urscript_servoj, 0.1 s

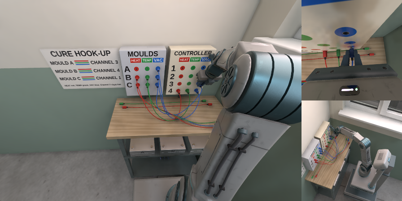R joints 24 8 -2 101 19 44 -35, 567 -187 171, 51 0 -86, -1 -100 -1, 13. Torso joints 319. Base. Camera 6 146 539, 76 -4 -65, -6 -100 0
servoj([0.4128, 0.1472, -0.0354, 1.7543, 0.3309, 0.7761, -0.6166])
rq_move(226)
set_torso([0.319])
set_base([0.000, 0.000, 0.0000])

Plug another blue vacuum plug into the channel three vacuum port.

servoj([0.4024, 0.1836, -0.0319, 1.7127, 0.3267, 0.7657, -0.6001])
rq_move(254)
